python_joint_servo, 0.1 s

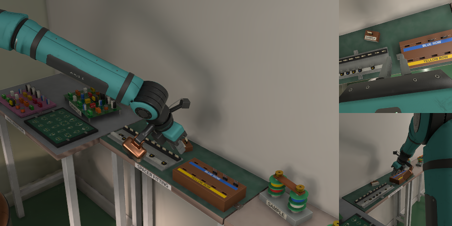R joints 3 21 96 31 48 112, 900 46 93, 33 37 -87, 74 -67 -1, 22. Base. Camera 960 -1019 764, -7 88 -46, 100 8 1
arm.servo_j([0.047, 0.360, 1.669, 0.541, 0.844, 1.956])
arm.gripper.move(0.022)
base.move(0.000, 0.000, 0.000)

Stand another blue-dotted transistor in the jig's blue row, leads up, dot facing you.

arm.servo_j([-0.043, 0.340, 1.661, 0.255, 0.956, 2.229])
